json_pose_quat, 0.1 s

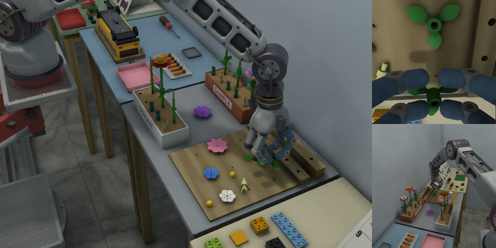R 762 -594 68, 1 -22 -98, 100 -2 1, 7, tips 18 -12 131, 18 11 130, -18 13 132, -18 -13 132. Base. Camera 283 -1105 734, 33 69 -64, 90 -43 0
{"arm": {"position": [0.762, -0.594, 0.068], "rotation": [0.080, 0.712, 0.694, -0.073], "gripper": 0.007, "thumb": [0.018, -0.012, 0.131], "index": [0.018, 0.011, 0.130], "middle": [-0.018, 0.013, 0.132], "ring": [-0.018, -0.013, 0.132]}, "base": [0.000, 0.000, 0.000]}

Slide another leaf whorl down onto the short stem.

{"arm": {"position": [0.758, -0.566, 0.119], "rotation": [0.072, 0.814, 0.570, -0.083], "middle": [-0.018, 0.007, 0.129], "ring": [-0.018, -0.007, 0.129]}}
